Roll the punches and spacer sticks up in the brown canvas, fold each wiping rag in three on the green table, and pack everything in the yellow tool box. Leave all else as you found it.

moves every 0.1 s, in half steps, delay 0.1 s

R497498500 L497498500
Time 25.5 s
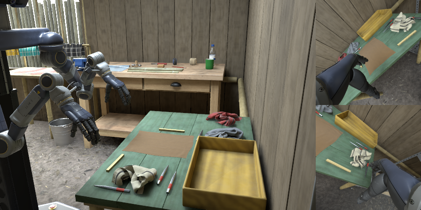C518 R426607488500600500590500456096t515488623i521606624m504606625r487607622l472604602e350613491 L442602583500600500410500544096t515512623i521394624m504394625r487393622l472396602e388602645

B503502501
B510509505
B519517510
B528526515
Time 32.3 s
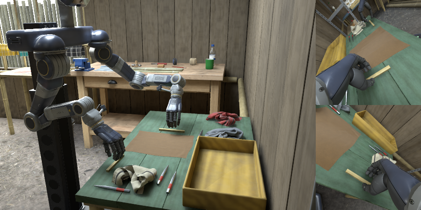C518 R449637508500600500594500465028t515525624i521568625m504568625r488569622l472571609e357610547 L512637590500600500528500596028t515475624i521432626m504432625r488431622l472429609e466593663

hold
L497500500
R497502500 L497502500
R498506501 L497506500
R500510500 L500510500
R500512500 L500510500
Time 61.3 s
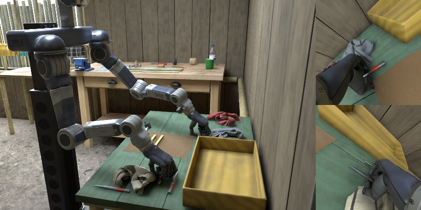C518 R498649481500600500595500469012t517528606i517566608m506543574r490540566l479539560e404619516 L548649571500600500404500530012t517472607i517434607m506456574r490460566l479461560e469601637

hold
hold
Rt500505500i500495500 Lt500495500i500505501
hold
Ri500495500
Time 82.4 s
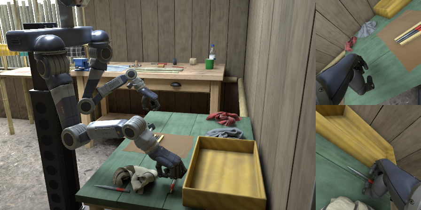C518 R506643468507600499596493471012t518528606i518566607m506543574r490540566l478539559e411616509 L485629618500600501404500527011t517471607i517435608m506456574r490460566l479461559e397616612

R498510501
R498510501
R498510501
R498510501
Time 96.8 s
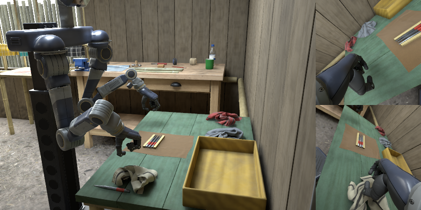C518 R465628489501600500568499574012t517528606i517566608m506543574r490540566l479539559e403618513 L485629618500600500404500527011t517471607i517435608m506456574r490460566l479461559e397616612

R474494443498470501500e464470404
R473496439498470501500e464462407
R474498440500472500500e469460418
R475502447500476500500e477464437
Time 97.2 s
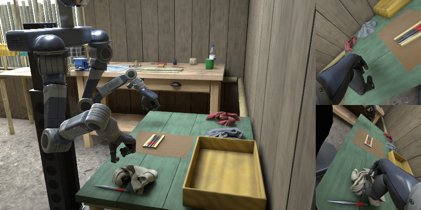C518 R459627475500600500547500588012t517528606i517566608m506543574r490540566l479539559e395610489 L485629618500600501404500527011t517471607i517435608m506456574r490460566l479461559e397616612

R479510455500480500500e485470455
R481514460500482500500e488474465
R483518462500484500500e488476468
R485522468500488500500e485478471 L498500501
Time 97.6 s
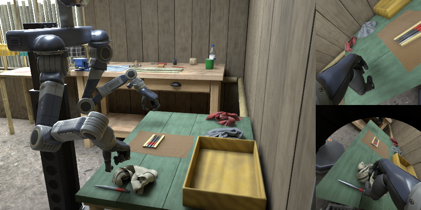C518 R455630465500600500534500594012t517528606i517566608m506543574r490540566l479539559e392604480 L485629618500600501404500527011t517471607i517435608m506456574r490460566l479461559e397616612

R488526474500490500500e485480476
R491530484e484482482
R495530494e484488488
R497524500499498498500e486492491
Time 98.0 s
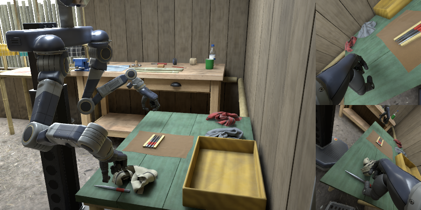C518 R453636461500600501530500595012t517528606i517566608m506543574r490540566l479539559e389601477 L485629618500600501404500527011t517471607i517435608m506456574r490460566l479461559e397616612

R498512501e491492492
Re496494495
R500500503
hold
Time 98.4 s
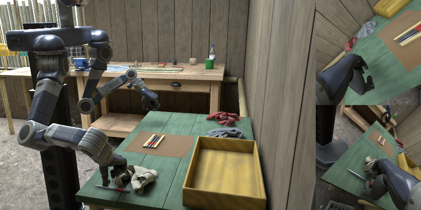C518 R453639461500600500529500596012t517528606i517566608m506543574r490540566l479539559e387599475 L485629618500600501404500527011t517471607i517435608m506456574r490460566l479461559e396615612

hold
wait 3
R498496504
hold
hold
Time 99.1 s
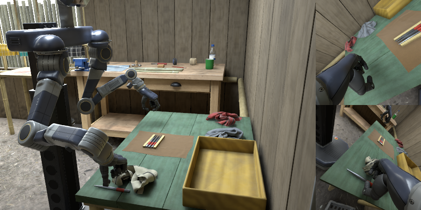C518 R453639461500600500529500596012t517528606i517566608m506543574r490540566l479539559e387599475 L485629618500600501404500527011t517471607i517435608m506456574r490460566l479461559e396615612

hold
R500500503
R500502503e495492491
R500506503e492490488
R500510500e495492491
R499514498
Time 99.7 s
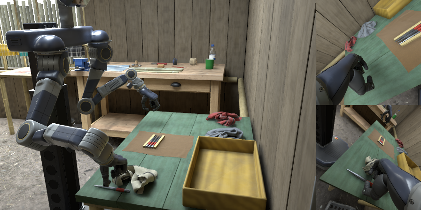C518 R453640461500600500529500596012t517528606i517566608m506543574r490540566l479539559e386598474 L485629618500600501404500527011t517471607i517435608m506456574r490460566l479461559e397616612

R500516500
R500518503
R500518503
R500518500
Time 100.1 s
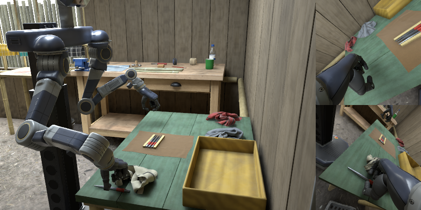C518 R453644461500600500529500596012t517528606i517566608m506543574r490540566l479539559e386599475 L485629618500600501404500527011t517471607i517435608m506456574r490460566l479461559e397616612

R500516500
R500514500
R500512503
R500508503
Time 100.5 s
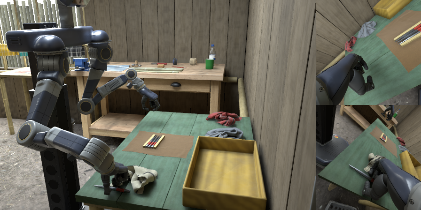C518 R453648461500600500529500596012t517528606i517566608m506543574r490540566l479539559e386599475 L485629618500600501404500527011t517471607i517435608m506456574r490460566l479461559e397616612

hold
hold
R498498501
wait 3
R500500503
hold
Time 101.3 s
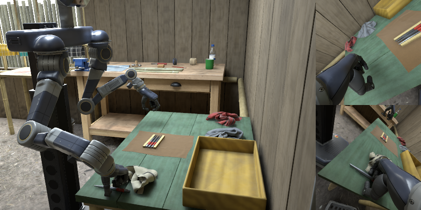C518 R453649461500600500529500596012t517528606i517566608m506543574r490540566l479539559e386599475 L485629618500600501404500527011t517471607i517435608m506456574r490460566l479461559e397616612

R498502501
R498502501
hold
R498502501
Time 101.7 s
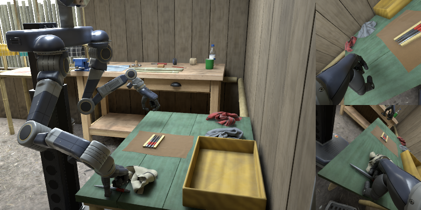C518 R453649461500600500529500596012t517528606i517566607m506543574r490540566l479539559e386600475 L485629618500600501404500527011t517471607i517435608m506456574r490460566l479461559e397616612

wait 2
Rt500505500i500496500
hold
Ri500496500
Ri500496501
R498500501t500501500i500496501
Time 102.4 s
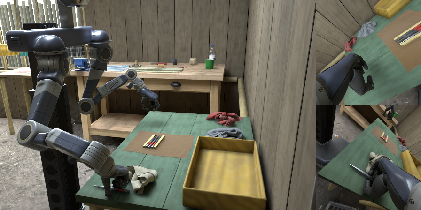C518 R453649461500600500529500596005t517533606i518562607m506543574r490540566l479539559e387600475 L485629618500600501404500527011t517471607i517435608m506456574r490460566l479461559e397616612

Rt500502500i500496501
Rt500503500i500495500
Ri500495500
Rt500500499i500499499
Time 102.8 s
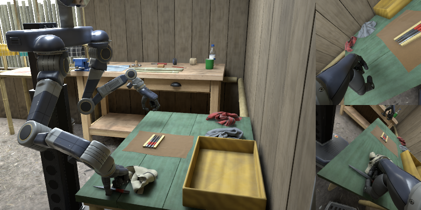C518 R453649461500600500529500596002t517534607i518558608m506543574r490540566l479539559e387600475 L485629618500600501404500527011t517471607i517435608m506456574r490460566l479461559e397616612

Rt501503497i501496498m500500498r500500498l500500498
Rt501504498m500500497r500500497
R498500501m500500497l501500497
Rm500500497r500500497
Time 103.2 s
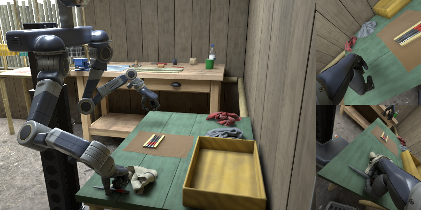C518 R453649461500600500529500596001t517534606i519557607m506544572r490540564l479539558e387600475 L485629618500600501404500527011t517471607i517435608m506456574r490460566l479461559e397616612

Rm500500497r500500497l501501498
Rm500500497l500500498
Rm500500497r500500497l500500498
R498502501
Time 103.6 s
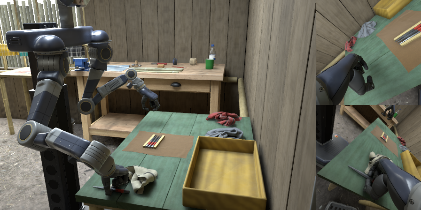C518 R453649461500600500529500596001t517534606i519557607m506544568r491540560l479539554e387600475 L485629618500600501404500527011t517471607i517435608m506456574r490460566l479461559e397616612

Rm500500497r499501498l500501498
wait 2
R498500501m500501499r500501499l500501499
R498498501
R498494501
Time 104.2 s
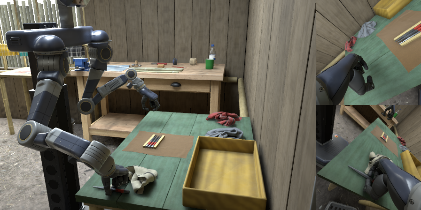C518 R454649461500600500529500596001t517534606i519557607m506544564r490541558l478541552e387600475 L485629618500600501404500527011t517471607i517435608m506456574r490460566l479461559e397616612

R498488501
R498482501
R498480501
R497478503
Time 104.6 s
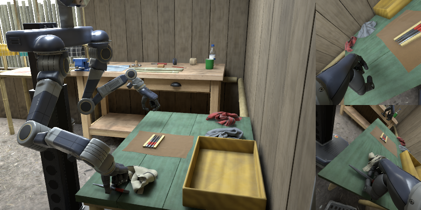C518 R453646461500600500529500596001t517534606i519557608m506545564r490542557l478541552e386599475 L485629618500600501404500527011t517471607i517435608m506456574r490460566l479461559e397616612

R498478504
R500480503
R500480503
R498478501
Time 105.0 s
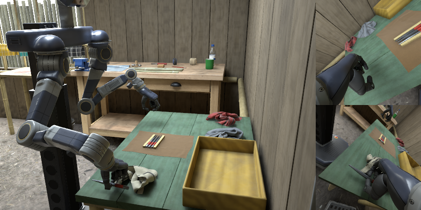C518 R453642461500600500529500596001t517534606i519557608m506545564r490542557l478541552e386599474 L485629618500600501404500527011t517471607i517435608m506456574r490460566l479461559e397616612

R498478501
R500480503498502501500
R501480507498504501500
R504480520500510500500
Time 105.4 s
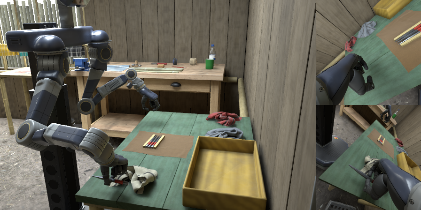C518 R454638461500600499531501595001t517534606i519557608m506545564r490542557l478541552e386598474 L485629618500600501404500527011t517471607i517435608m506456574r490460566l479461559e397616612

R508482533500516500500
R513482545500524500500
R516484555500530500500e485526532
R519486561500532500500e486528536
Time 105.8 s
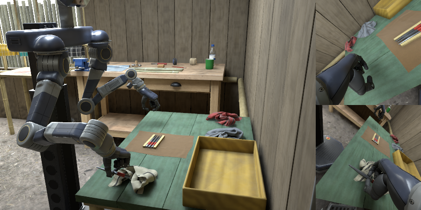C518 R456635470500600500546501589001t517534606i519557608m506545564r490542557l478541552e384603479 L485629618500600501404500527011t517471607i517435608m506456574r490460566l479461559e397616612

R517488562500532500500e490530540
R520492562502532499500e494532545
R520496562502532499500e495532549
R521500564500532500500
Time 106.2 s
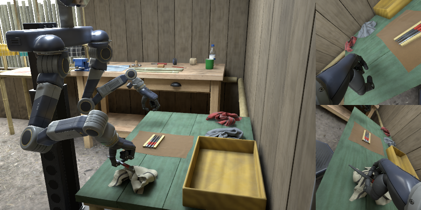C518 R460633481500600500564500577001t517534606i519557608m506545564r490542557l478541552e382608486 L485629618500600501404500527011t517471607i517435608m506456574r490460566l479461559e397616612

R520502562500532500500
R520502562500532500500
R520502562500532500500
R521504564500532500500
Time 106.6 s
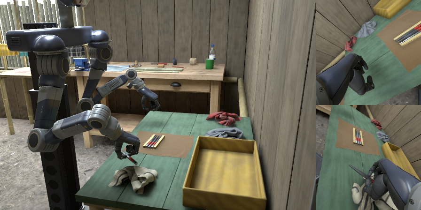C518 R465634495499600500581500559001t517534606i519557608m506545564r490542557l478541552e382615499 L485629618500600501404500527011t517471607i517435608m506456574r490460566l479461559e397616612

R523504563500532500500
R521502561500532500500
R520502562500532500500
R520502562499532498500
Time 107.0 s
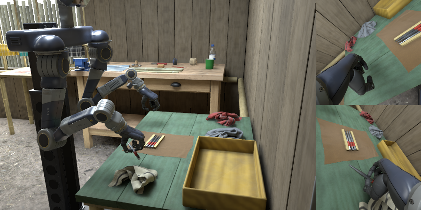C518 R470635508499600501593500538001t517534606i519557608m506545564r490542557l478541552e384619514 L485629618500600501404500527011t517471607i517435608m506456574r490460566l479461559e397616612

R520502562499532498500
R521502561500532500500e511496601
R520502559498532501500e506490593
R520502559498532501500e501486584
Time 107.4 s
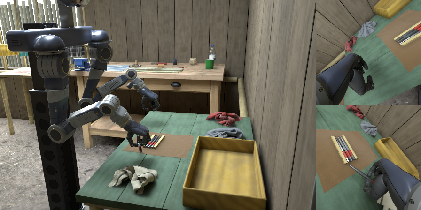C518 R475636521500600501599500514001t517534606i519557608m506545564r490542557l478541552e387620536 L485629618500600501404500527011t517471607i517435608m506456574r490460566l479461559e397616612

R519504561500532500500
R520504559500532500500
R520504559497532500500
R520504559497532500500
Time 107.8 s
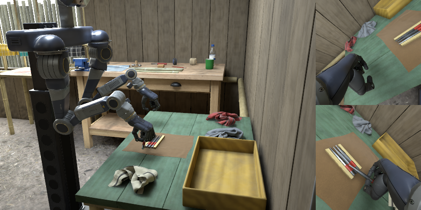C518 R481637536499600501599501487001t517534606i519557608m506545564r490542557l478541552e386615556 L485629618500600501404500527011t517471607i517435608m506456574r490460566l479461559e397616612

R520504559500530500500
R519504555500528500500
R515506548500522500500
R512506538499514498500
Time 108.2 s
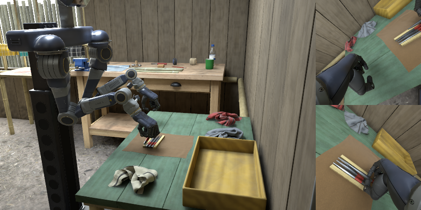C518 R485638547499600501595501468001t517534606i519557608m506545564r490542557l478541552e387611566 L485629618500600500404500527011t517471607i517435608m506456574r490460566l479461559e397616612

R509508529
R507510523
R507510520
R507510518500502500500
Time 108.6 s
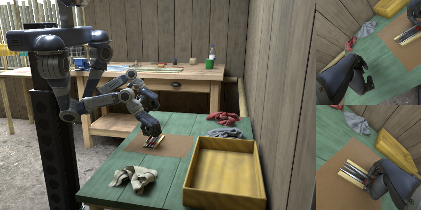C518 R487640553500600500593500464001t517534606i519557608m506545564r490542557l478541552e387608570 L485629618500600500404500527011t517471607i517435608m506456574r490460566l479461559e397616612

R503510513
R500510506
R497510503
R497508500
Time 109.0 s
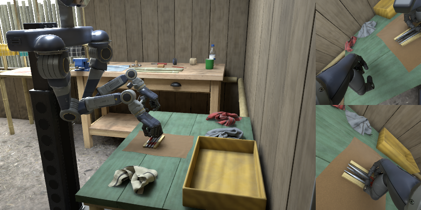C518 R488642556499600500593501464001t517534606i519557608m506545564r490542557l478541552e388607571 L485629619500600500404500527011t517471607i517435608m506456574r490460566l479461559e397616612

R499506498
R499504498
hold
hold
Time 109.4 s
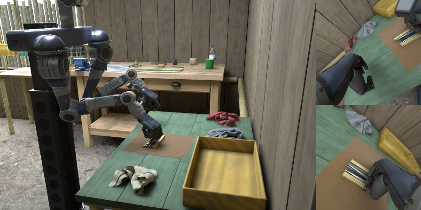C518 R488644556499600500593501464001t517534606i519557608m506545564r490542557l478541552e387608570 L485629618500600500404500527011t517471607i517435608m506456574r490460566l479461559e397616612

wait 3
R499500498
R497500497
hold
hold
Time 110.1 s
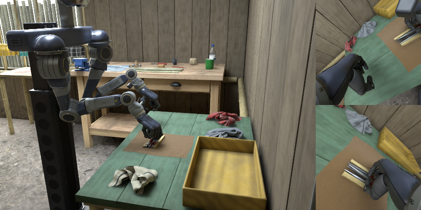C518 R488644555499600500593501464001t517534606i519557608m506545564r490542557l478541552e387608570 L485629618500600500404500527011t517471607i517435608m506456574r490460566l479461559e397616612

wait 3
R497500500
R497502500
R497504500
R499506498
R499504498
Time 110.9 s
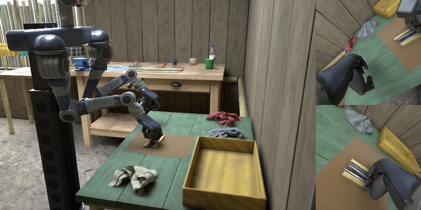C518 R488645555499600500593501464001t517534606i519557608m506545564r490542557l478541552e387608570 L485629618500600500404500527011t517471607i517435608m506456574r490460566l479461559e397616612

R499502498
hold
R497500500
hold
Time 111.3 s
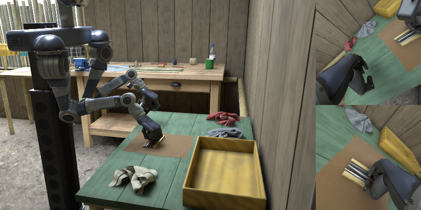C518 R488646555499600500593501464001t518534606i519557608m506545564r490542557l478541552e387608569 L485629618500600500404500527011t517471607i517435608m506456574r490460566l479461559e397616612

hold
hold
Rt500503499i500497499r500501500
Rt500501500i500499500r500501500
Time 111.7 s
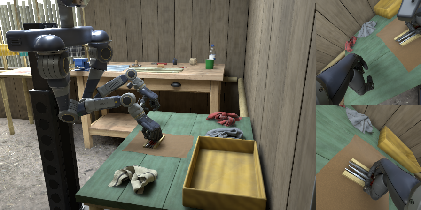C518 R488646555499600500593501464001t518534606i519557608m507545564r490542557l478541552e387609569 L485629618500600500404500527011t517471607i517435608m506456574r490460566l479461559e397616612

Rt500499500i500501500r500499500
Rt500497500i500502499r500499500
Rt500496500i500504499
Rt500495501i499506500
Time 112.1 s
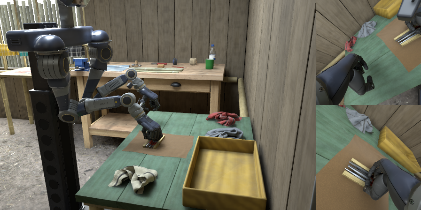C518 R488646555500600500593501464003t517533606i519558608m507545564r490541558l478541552e387608569 L485629618500600500404500527011t517471607i517435608m506456574r490460566l479461559e397616612

Rt500497500i499506501m500499505r500499504l500499502
Rm500499507l500498505
Ri500502500m500499507
Rm500500505r500500502l500500503
